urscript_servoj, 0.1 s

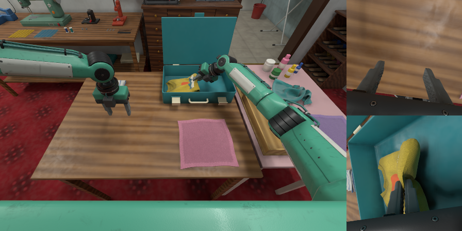R joints 61 22 -53 55 83 -57 22, 831 -129 86, 36 59 -72, 1 -77 -63, 4. L joints 113 45 -123 116 98 -69 65, 515 220 169, -1 1 -100, 0 -100 -1, 66. Torso joints 631. Base. Head 0 52. Camera 132 1 635, 62 0 -79, 0 -100 0
servoj([1.0571, 0.3805, -0.9337, 0.9528, 1.4425, -0.9971, 0.3866]) # right
rq_move(246) # right
servoj([1.9639, 0.7851, -2.1502, 2.0215, 1.7032, -1.2025, 1.1261]) # left
rq_move(102) # left
set_torso([0.631])
set_base([0.000, 0.000, 0.0000])
set_head([0.0012, 0.9013])

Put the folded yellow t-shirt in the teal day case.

servoj([1.0401, 0.3800, -0.9257, 0.9355, 1.4485, -0.9869, 0.3563]) # right
rq_move(252) # right
set_base([0.000, 0.000, -0.0002])
